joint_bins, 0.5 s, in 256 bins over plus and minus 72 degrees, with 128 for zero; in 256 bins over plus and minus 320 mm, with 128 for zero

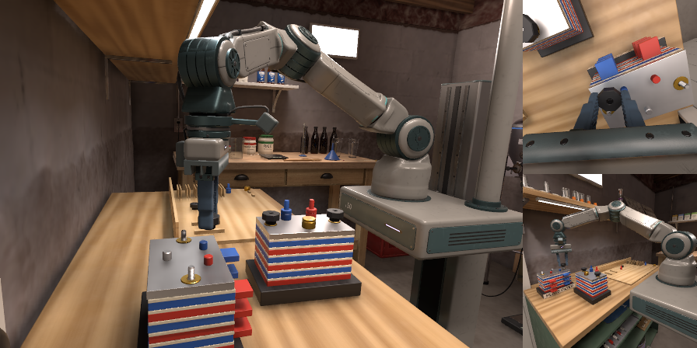R joints 4 57 57 74 -47 73 -110, 618 268 1027, -1 0 -100, 29 96 0, 30. Torso joints 591. Base. Camera 679 757 1180, -28 -95 -17, -96 27 4

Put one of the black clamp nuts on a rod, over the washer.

103 142 129 91 122 144 89 42 128 128 128 128
